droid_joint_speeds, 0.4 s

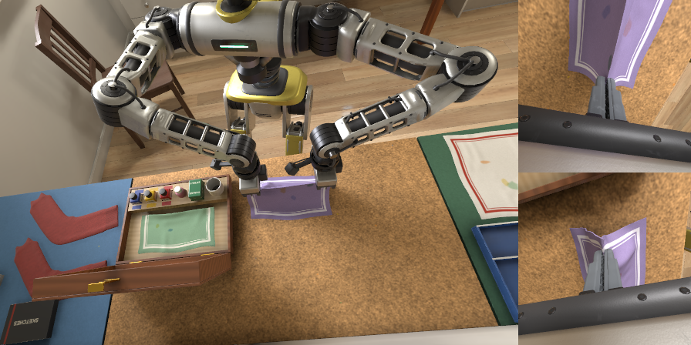R joints 98 -1 -113 92 -83 67 -16, 363 70 88, 0 0 -100, -96 -28 0, 2. L joints 86 70 -104 132 77 -77 -11, 312 252 89, 0 -1 -100, -96 -27 0, 2. Torso joints 402. Base. Camera 654 267 793, -43 -25 -87, -24 96 -16

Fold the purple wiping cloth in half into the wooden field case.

[0.35, 0.25, 0.30, 0.17, 0.26, 0.29, -0.11, 1.00, 0.51, -0.10, 0.24, 0.06, 0.58, -0.38, 0.10, 1.00, 0.003, 0.000, 0.000, 0.000]
